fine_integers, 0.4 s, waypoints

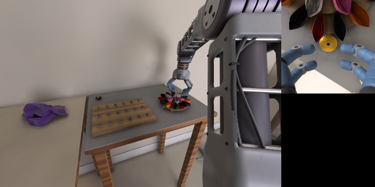R 840 -263 24, 0 -1 -100, 71 70 0, 45, tips 18 -31 131, 18 30 131, -18 31 131, -18 -31 131. Base. Head -19 28. Camera 327 160 344, 83 -29 -47, -33 -94 0
84043,-26336,2417,12122,28913,-65,4531,1827,-3107,13110,1842,3024,13077,-1842,3055,13054,-1842,-3060,13050,0,0,0,-3340,4887

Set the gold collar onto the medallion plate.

83430,-25755,284,12132,28911,-65,4549,1826,-3177,13084,1842,2984,13054,-1842,3066,13107,-1842,-3142,13060,-1,0,7,-3336,4887
